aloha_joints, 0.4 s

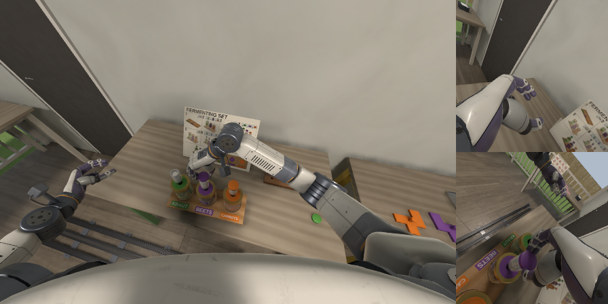R joints 44 13 -59 103 62 -77 -22, 417 99 247, 0 2 -100, -3 100 2, 36, tips 14 18 124, 23 69 125, 7 69 126, -10 43 56, -22 41 51. L joints -54 54 27 115 131 8 6, 438 460 275, 75 -57 -34, -60 -80 0, 45, tips 15 -17 125, 23 -77 125, 6 -76 125, -10 -40 66, -22 -39 60. Torso joints 914. Base. Head 0 52. Camera 125 0 768, 62 0 -79, 0 -100 0
[-0.950, 0.943, 0.478, 2.012, 2.280, 0.136, 0.098, 0.46, 0.015, -0.017, 0.125, 0.023, -0.077, 0.125, 0.006, -0.076, 0.125, -0.010, -0.040, 0.066, -0.022, -0.039, 0.060, 0.777, 0.223, -1.025, 1.794, 1.080, -1.343, -0.385, 0.37, 0.014, 0.018, 0.124, 0.023, 0.069, 0.125, 0.007, 0.069, 0.126, -0.010, 0.043, 0.056, -0.022, 0.041, 0.051, 0.914, 0.000, 0.000, 0.000, -0.002, 0.907]

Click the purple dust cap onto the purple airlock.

[-0.954, 0.943, 0.480, 2.017, 2.280, 0.140, 0.097, 0.46, 0.015, -0.017, 0.125, 0.023, -0.077, 0.125, 0.006, -0.077, 0.125, -0.010, -0.040, 0.067, -0.021, -0.039, 0.060, 0.803, 0.180, -1.044, 1.714, 1.103, -1.388, -0.376, 0.22, 0.015, 0.031, 0.122, 0.023, 0.063, 0.124, 0.006, 0.063, 0.124, -0.010, 0.044, 0.055, -0.021, 0.041, 0.051, 0.914, 0.000, 0.000, 0.000, -0.001, 0.907]
